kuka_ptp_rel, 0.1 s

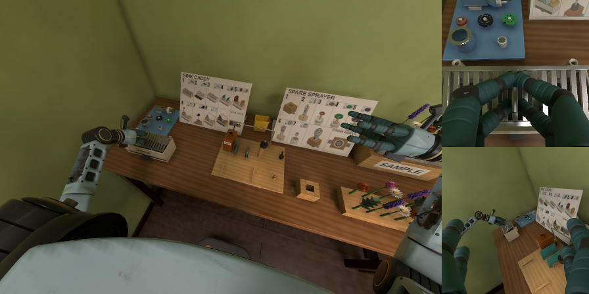R joints 17 28 22 102 -71 91 -118, 478 -248 421, 31 95 -7, 86 -31 -41, 112, tips 19 -66 131, 19 66 131, -19 66 131, -19 -66 131. L joints -8 35 27 90 54 -58 61, 497 526 133, 69 -3 -72, -5 -100 -1, 0, tips 19 3 129, 19 -5 130, -19 -8 131, -19 8 131. Torso joints 865. Base. Camera 124 19 696, 58 15 -80, 25 -97 0

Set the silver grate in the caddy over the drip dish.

L: PTP_REL {A1 0.24, A2 -0.44, A3 -0.48, A4 -1.22, A5 0.08, A6 1.02, A7 -0.96}
